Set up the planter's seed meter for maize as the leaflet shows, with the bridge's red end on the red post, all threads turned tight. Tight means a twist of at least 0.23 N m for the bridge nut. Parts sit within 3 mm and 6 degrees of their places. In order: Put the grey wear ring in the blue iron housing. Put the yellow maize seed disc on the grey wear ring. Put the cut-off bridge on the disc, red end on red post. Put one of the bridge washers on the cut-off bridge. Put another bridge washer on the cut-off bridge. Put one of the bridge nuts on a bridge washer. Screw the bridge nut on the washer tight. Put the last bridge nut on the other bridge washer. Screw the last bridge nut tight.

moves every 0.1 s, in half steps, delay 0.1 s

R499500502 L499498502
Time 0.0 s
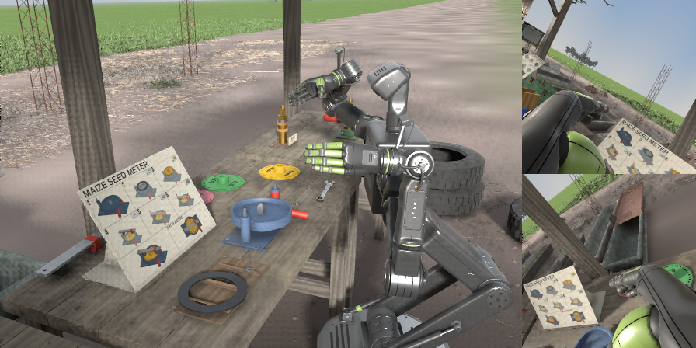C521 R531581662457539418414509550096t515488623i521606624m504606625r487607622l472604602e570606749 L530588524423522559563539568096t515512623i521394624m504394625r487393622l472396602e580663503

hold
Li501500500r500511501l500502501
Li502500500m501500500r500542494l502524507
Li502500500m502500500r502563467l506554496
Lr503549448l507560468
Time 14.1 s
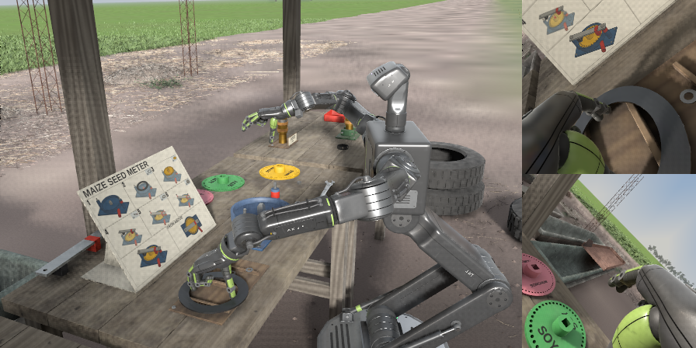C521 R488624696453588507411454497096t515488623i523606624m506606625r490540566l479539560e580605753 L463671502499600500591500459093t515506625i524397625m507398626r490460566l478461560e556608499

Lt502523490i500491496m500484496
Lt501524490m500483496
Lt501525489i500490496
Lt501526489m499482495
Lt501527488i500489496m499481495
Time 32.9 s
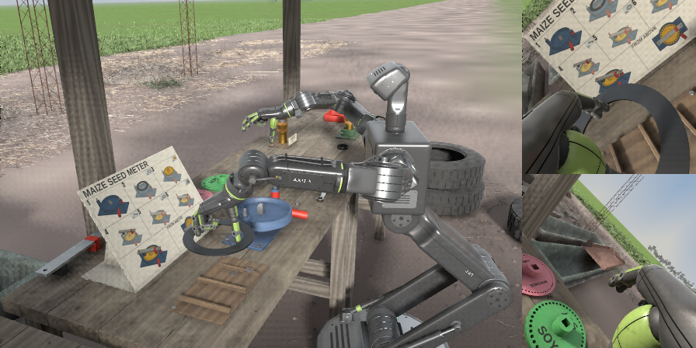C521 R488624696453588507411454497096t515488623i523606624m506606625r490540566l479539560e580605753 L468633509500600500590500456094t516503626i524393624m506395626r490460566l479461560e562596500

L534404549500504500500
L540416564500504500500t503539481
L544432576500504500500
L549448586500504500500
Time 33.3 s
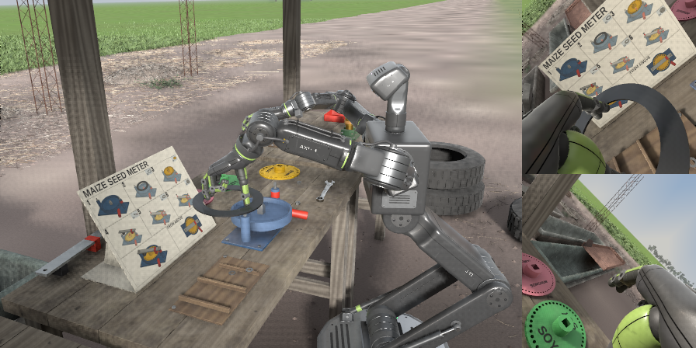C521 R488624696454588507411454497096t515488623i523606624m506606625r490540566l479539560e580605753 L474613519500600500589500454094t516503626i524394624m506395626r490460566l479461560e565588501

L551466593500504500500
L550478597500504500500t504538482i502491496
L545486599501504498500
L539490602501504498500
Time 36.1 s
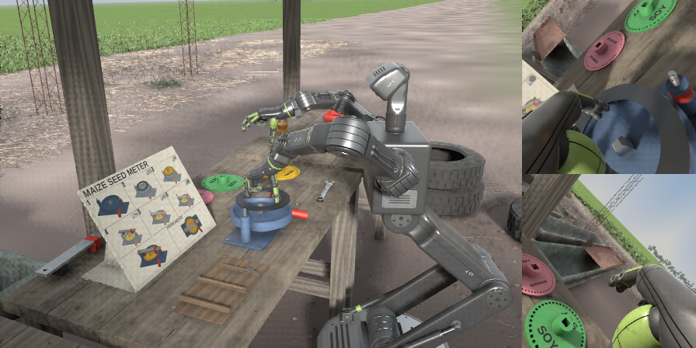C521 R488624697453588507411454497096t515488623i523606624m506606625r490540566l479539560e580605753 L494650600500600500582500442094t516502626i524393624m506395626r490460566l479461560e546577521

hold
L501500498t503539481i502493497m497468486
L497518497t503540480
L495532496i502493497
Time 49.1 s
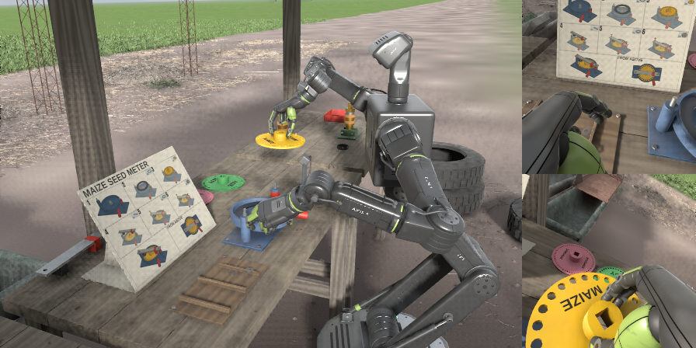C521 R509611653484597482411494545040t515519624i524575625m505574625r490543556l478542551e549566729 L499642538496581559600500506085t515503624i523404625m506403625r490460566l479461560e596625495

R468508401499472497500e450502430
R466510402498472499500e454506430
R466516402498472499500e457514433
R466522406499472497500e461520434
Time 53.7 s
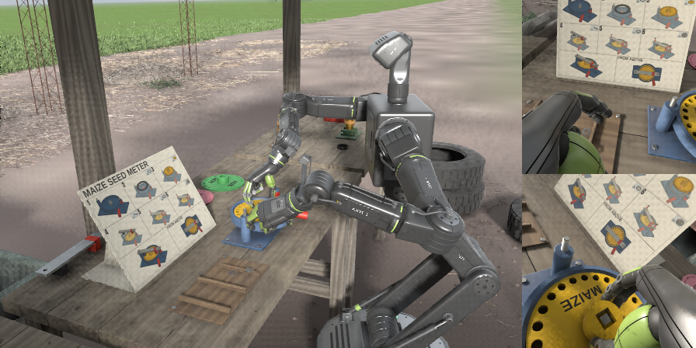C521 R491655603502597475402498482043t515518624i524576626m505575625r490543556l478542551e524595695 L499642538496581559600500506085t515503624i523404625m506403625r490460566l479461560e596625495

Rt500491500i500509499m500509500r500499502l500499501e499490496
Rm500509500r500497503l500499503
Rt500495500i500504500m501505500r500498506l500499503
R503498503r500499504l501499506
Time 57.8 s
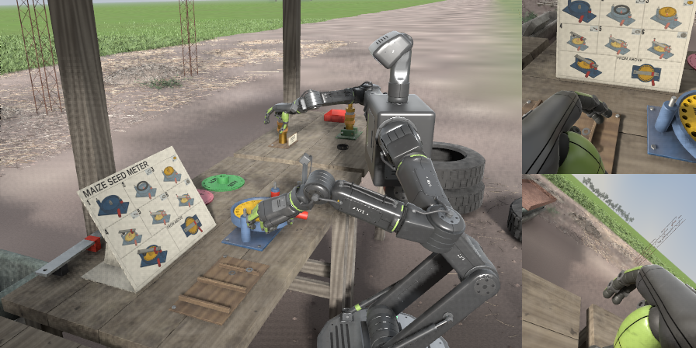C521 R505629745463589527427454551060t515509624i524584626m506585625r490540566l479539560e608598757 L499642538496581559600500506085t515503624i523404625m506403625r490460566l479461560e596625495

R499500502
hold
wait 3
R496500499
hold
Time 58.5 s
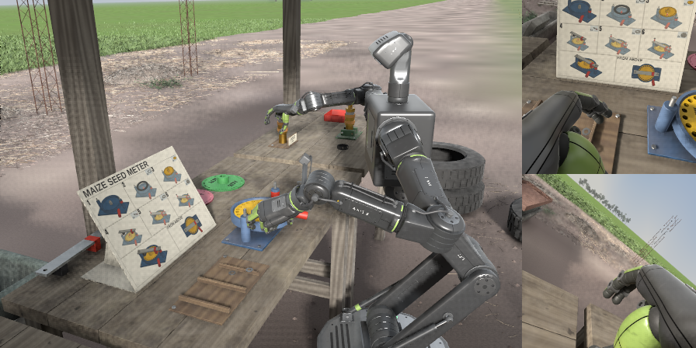C521 R505629746462589527428453551060t515509624i524584626m506585625r490540566l479539560e609599757 L499642538496581559600500506085t515503624i523404625m506403625r490460566l479461560e596625495

hold
hold
B500502499
B502507496
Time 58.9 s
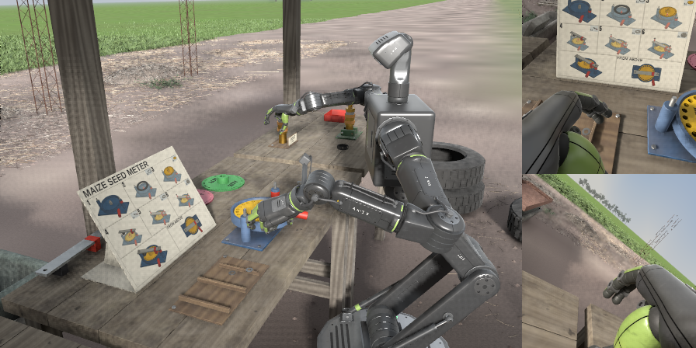C521 R505629746462589527428453551060t515509624i524584626m506585625r490540566l479539560e609599757 L499642538496581559600500506085t515503624i523404625m506403625r490460566l479461560e596625495

B504515491
R497498495502500501500 B506523487
B508531483
B510538478
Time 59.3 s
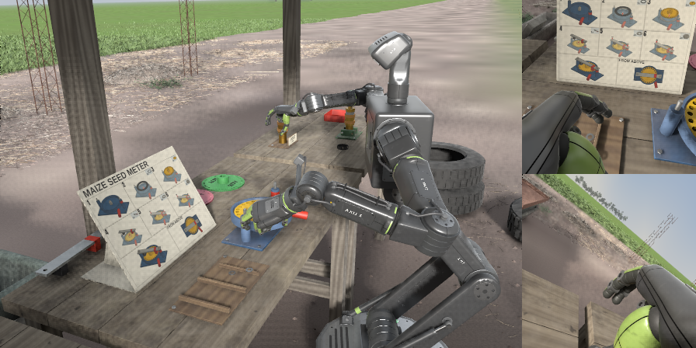C521 R506629742462588528430453553060t515509624i524584626m506585625r490540566l479539560e610599752 L494641535498581558600500503085t515503624i523404625m506403625r490460566l479461560e591626490

B512544474
B514549471
B515554469
B517559466
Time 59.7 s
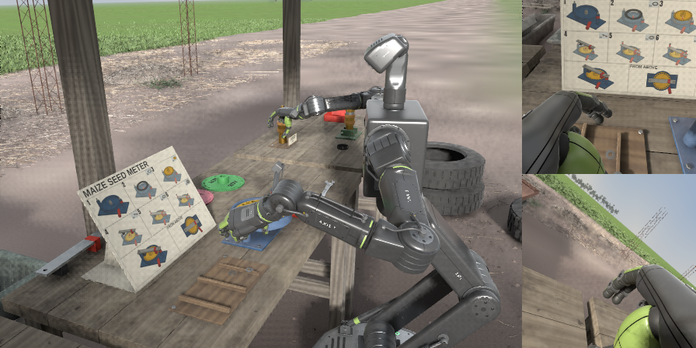C521 R509629730465588531434453559060t515509624i524584626m506585625r490540566l479539560e612599733 L480641525503581559600500495085t515503624i523404625m506403625r490460566l479461560e574626473

B518562464
B518564463
B519567462
B519567462
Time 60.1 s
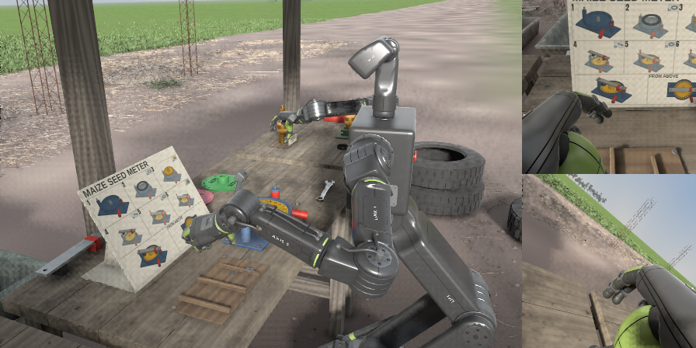C521 R510629714469588535441453566060t515509624i524584626m506585625r490540566l479539560e614599706 L459642513509581558599500484085t515503624i523404625m506403625r490460566l479461560e548625452

B519566461
B518564462
B518562464
B517560465
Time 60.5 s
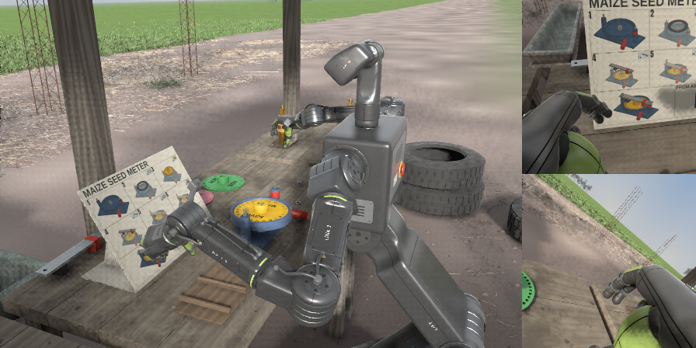C521 R510629697473588539449453572060t515509624i524584626m506585625r490540566l479539560e612599677 L436642503516581557596500473085t515503624i523404625m506403625r490460566l479461560e517625432

B516556468
B514551471
B512545474
B510539477
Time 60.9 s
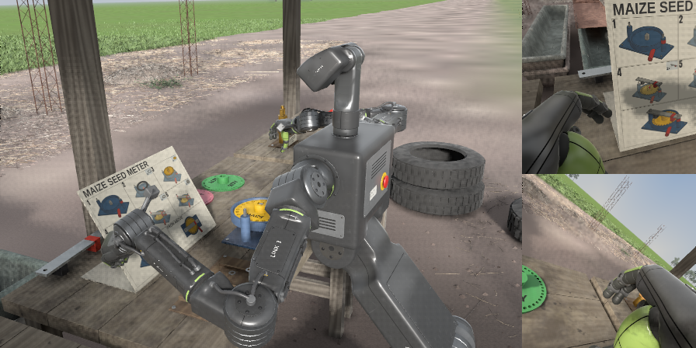C521 R507629683477588541456453576060t515509624i524584626m506585625r490540566l479539560e607599653 L415642497521581555593500464085t515503624i523404625m506403625r490460566l479461560e489625419

B509532481
B507525486
R503500503 B505517490
B502509494
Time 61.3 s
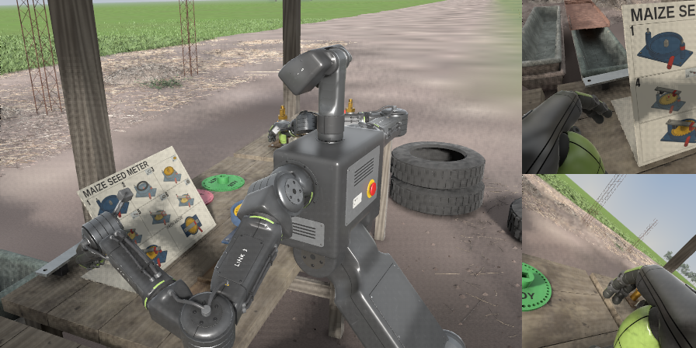C521 R506629676479588542460453579060t515509624i524584626m506585625r490540566l479539560e604599638 L404642495524581554591500459085t515503624i523404625m506403625r490460566l479461560e471625412

hold
hold
hold
hold
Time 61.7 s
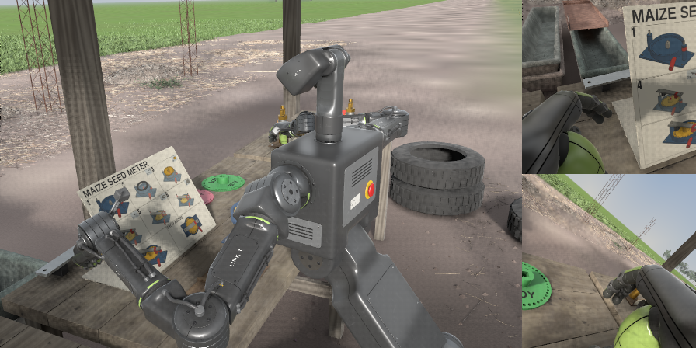C521 R507629675479588542461453579060t515509624i524584626m506585625r490540566l479539560e604599636 L404642495524581553591500458085t515503624i523404625m506403625r490460566l479461560e468625411

hold
L477504507500496513500t500494500i500506500m500510500
L455508514502494524500
L444512521502492530500t500494500i500505500m500505500
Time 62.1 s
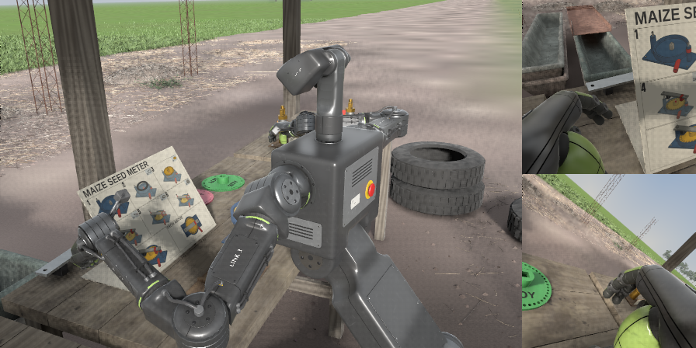C521 R506629675479588542461453579060t515509624i524584626m506585625r490540566l479539560e603599636 L400642496518582554592506460077t515500624i523407625m506409625r490460566l479461560e468625411

L440514522503490535500t500495500i500505500m500503500
L437514523502490537500t500496500i500503500
L437514523502490537500t501486500i500507500m500508499r500500498l500500498
L437512525502490537500t500495500i500503500m500502499r500500499l501500500
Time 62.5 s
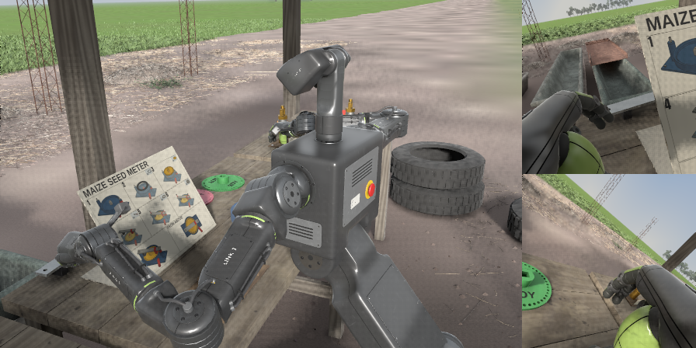C521 R506629675479588542461453579060t515509624i524584626m506585625r490540566l479539560e603599636 L386646501494583556589529466065t515494624i523413625m506414625r490460566l479461560e465626413

L438512528504490533500t500501500i501500500m500498500r500500501
L438512534502496513500i500498500r500500501l500500501
L433512536500500494500e439510549
L430506533496504480500t500502500e435524569
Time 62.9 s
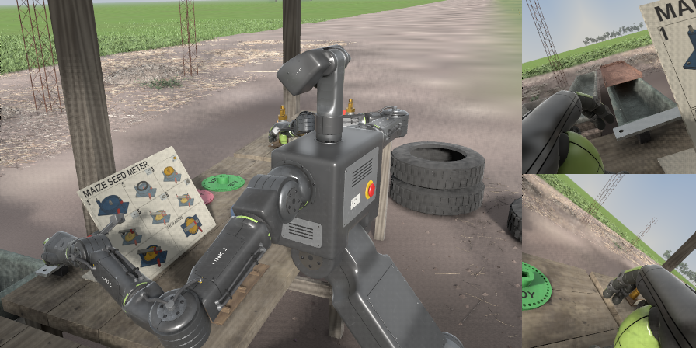C521 R507629675479588542461453579060t515509624i524584626m506585625r490540566l479539560e603599636 L372649507479580556585543470062t515491624i524414625m506414625r490460566l479461560e458629418

L435508537497508472500e432538589
L435508541498510468500e428526602
L433510549497510465500e423506615
R502498501 L438506553496510467500
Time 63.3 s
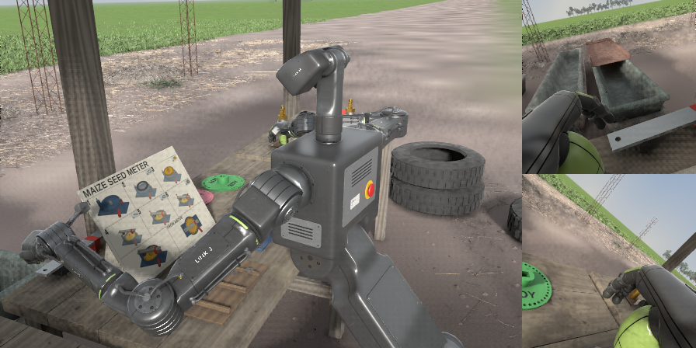C521 R506629675479588542461453579060t515509624i524584626m506585625r490540566l479539560e603599636 L358651516500584555590523464064t515493624i523414625m506414625r490460566l479461560e443634436

L445510555494510466500
L462514557496508473500
L480516559498504482500
L496522556
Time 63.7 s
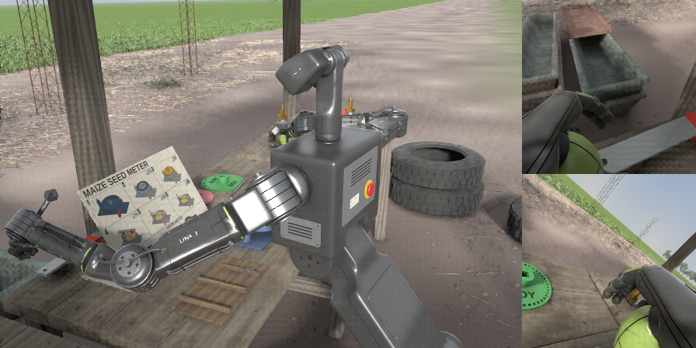C521 R506630675479588542461453579060t515509624i524584626m506585625r490540566l479539560e604599636 L348654529523583551590502456064t515493624i523414625m506414625r490460566l479461560e428628462

L509524556501500498500
L517526550500500500500
L519522544
L515516530
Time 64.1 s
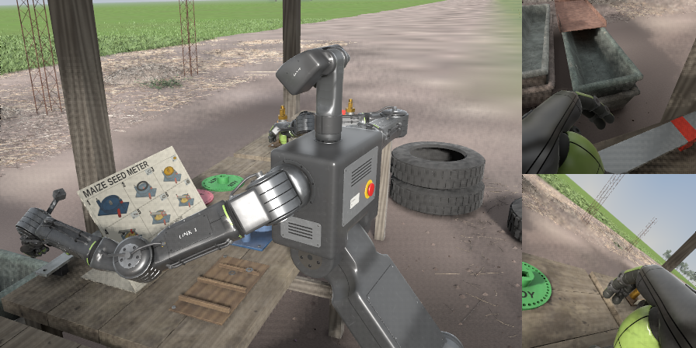C521 R506629675479588542461453579060t515509624i524584626m506585625r490540566l479539560e604599636 L350659540525583550590500456064t515493624i523414625m506414625r490460566l479461560e427629472

L508506513
hold
hold
hold
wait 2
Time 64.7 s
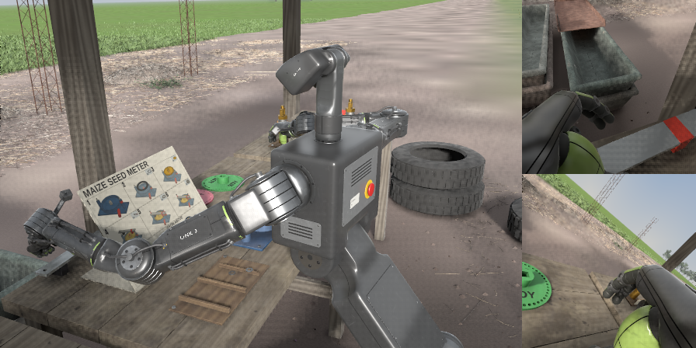C521 R506629675479588542461453579060t515509624i524584626m506585625r490540566l479539560e604599636 L352661543525583550590500456064t515493624i523414625m506414625r490460566l479461560e428631473

L502496494
hold
hold
hold
L509506518
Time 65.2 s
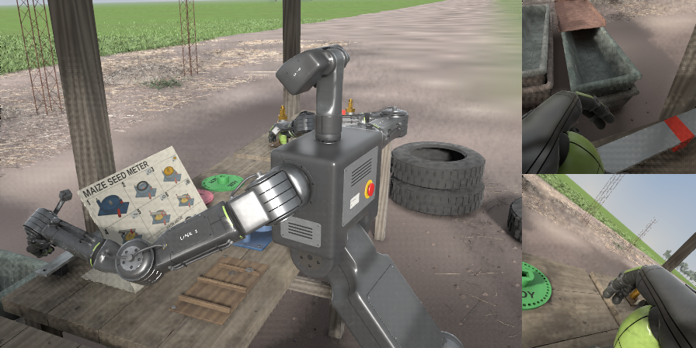C521 R506629675479588542461453579060t515509624i524584626m506585625r490540566l479539560e604599636 L352661543525583550590500456064t515493624i523414625m506414625r490460566l479461560e428631472

L518514534
L521520539
L518520534
L514520526
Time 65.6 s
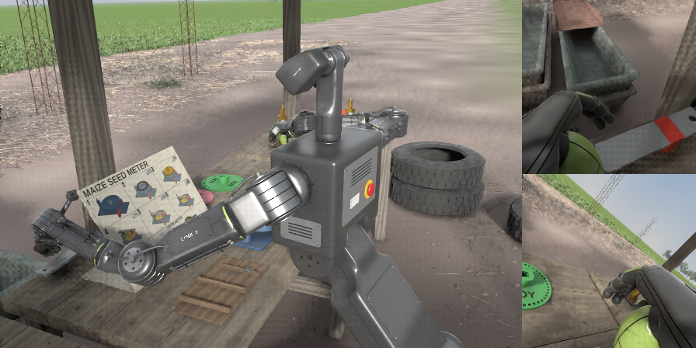C521 R506629675479588542461453579060t515509624i524584626m506585625r490540566l479539560e604599636 L354664549525583550590500456064t515493624i523414625m506414625r490460566l479461560e429633474

L509518516
L504512506
L502504501
hold
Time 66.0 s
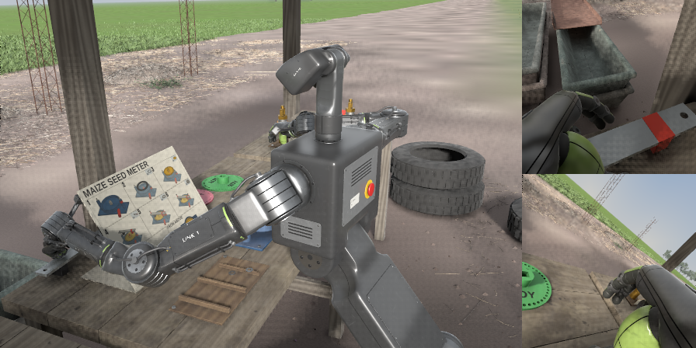C521 R506629675479588542461453579060t515509624i524584626m506585625r490540566l479539560e604599636 L356668553525583550590500456064t515493624i523414625m506414625r490460566l479461560e430635476

Lt500494500i500506500m500506500
Lt500488500i500512500m500512500
Lt500488500i500512500m500512500
Lt500489500i500512500m500512500
Lt500490500i500512500m500512500
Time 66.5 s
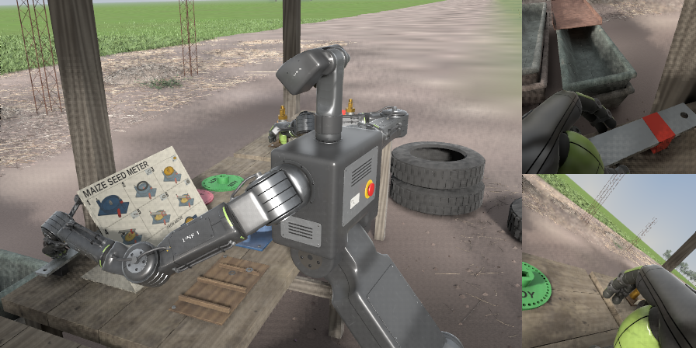C521 R506629675479588542461453579060t515509624i524584626m506585625r490540566l479539560e604599636 L356668553525583550590500456044t515483625i523424625m506424625r490460566l479461560e430635477

Lt500501500i500501500m500505500
Lt501489497i499506498m500502498r500500499l500500499
Lt502474492i498513496m499507496r500500497l501500497
L501496496t502470490i498515496m499510495
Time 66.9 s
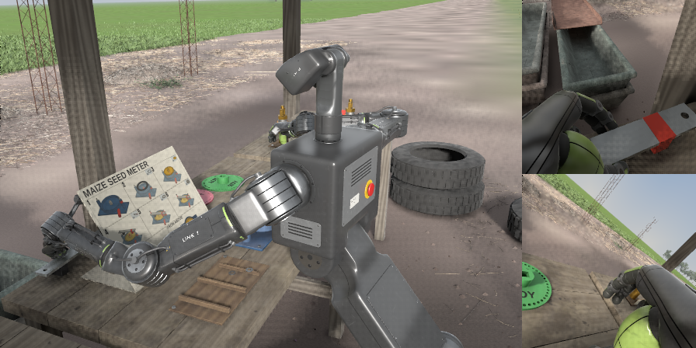C521 R506629675479588542461453579060t515509624i524584626m506585625r490540566l479539560e604599636 L356668553525583550590500456035t516479624i524428625m506431625r490460565l479461559e430635477

L499484491t503468489i498517495m500511495r500500497
L494472485t503467489i499518495m500511495r500500497l500500497
L496470488t503468489i499519495m500512495
L500478494r500500497l500500498
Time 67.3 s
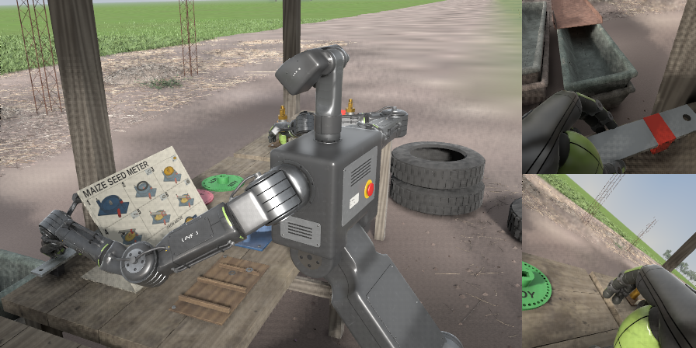C521 R506630675479588542461453579060t515509624i524584626m506585625r490540566l479539560e604599636 L356666551525583550590499456032t513477624i524428625m506432624r491460562l479461556e429635476

L501484496t507468489l500499498
Lr500500497l500499498
L499488496
L492482480t508468489r499499498l500499498
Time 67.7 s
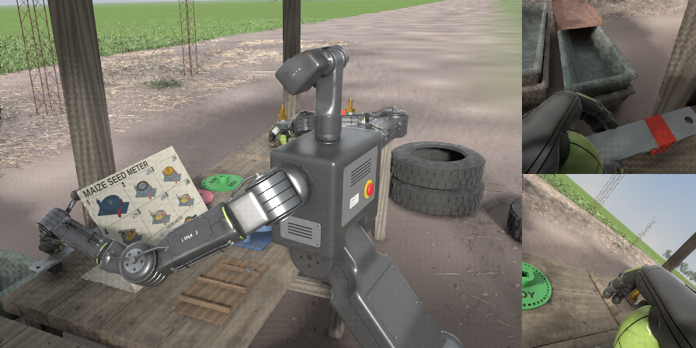C521 R506629675479588542461453579060t515509624i524584626m506585625r490540566l479539560e604599636 L356664551525583550590500456031t512477624i524428625m506433624r491460558l479460553e429634475

L484468461
L481456451
L482450452t508468488m500510495r500499499l500499499
L484436454
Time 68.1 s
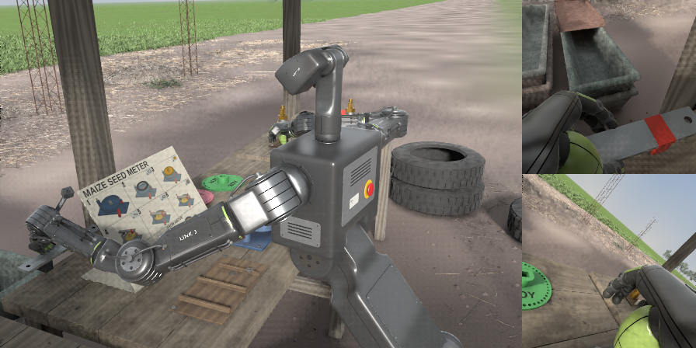C521 R506629675479588542461453579060t515509624i524584626m506585625r490540566l479539560e604599636 L352659543525583550590500456031t513477624i525428625m506433624r490459557l478459551e428631472

L486426459
L491430470i497520495r500498499
L496444480
L501466490
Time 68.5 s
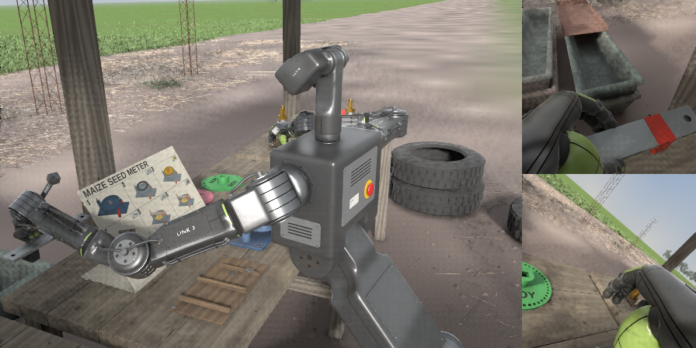C521 R506629675479588542461453579060t515509624i524584626m506585625r490540566l479539560e604599636 L349645536525583550590500456031t514476624i524428625m506433624r490458556l478458551e426625469

L501484496
hold
Lt508469489i497521494m500511496
hold
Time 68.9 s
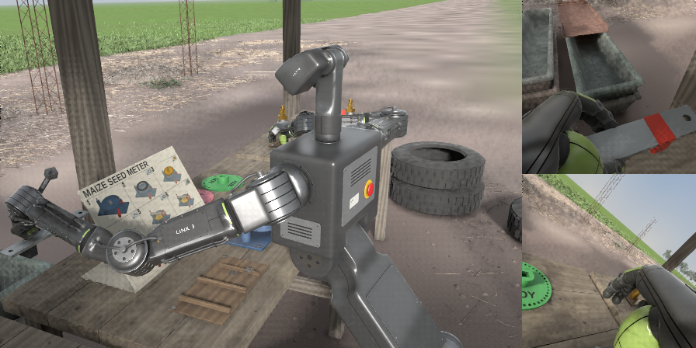C521 R506629675479588542461453579060t515509624i524584626m506585625r490540566l479539560e604599636 L349643535525583550590500456031t514476624i524427625m506433624r490457556l478458551e425623469

hold
L504494499
L504492499
L504492499
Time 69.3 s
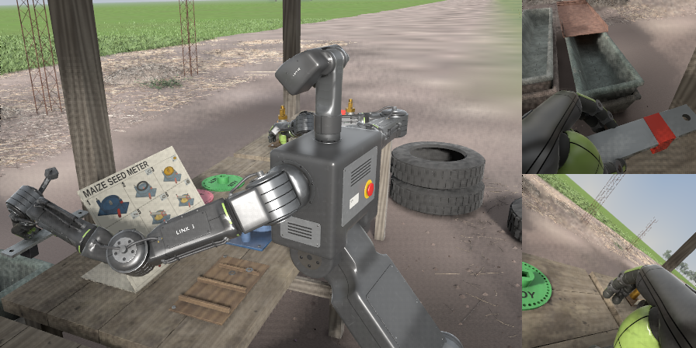C521 R506629675479588542461453579060t515509624i524584626m506585625r490540566l479539560e604599636 L349643535525583550590500456031t515476624i524427625m506433625r490457556l478458551e425623469

hold
hold
hold
L503466497
L505436497
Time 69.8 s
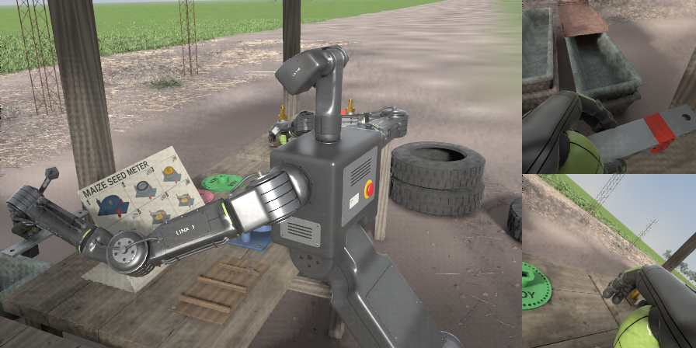C521 R506629675479588542461453579060t515509624i524584626m506585625r490540566l479539560e604599636 L349643535525583550590500456031t515476624i524427625m506433625r490457555l478458551e425624469

L507408498e485456501
L509396499500502500500e485446506
L507384498e485438512
L509384499
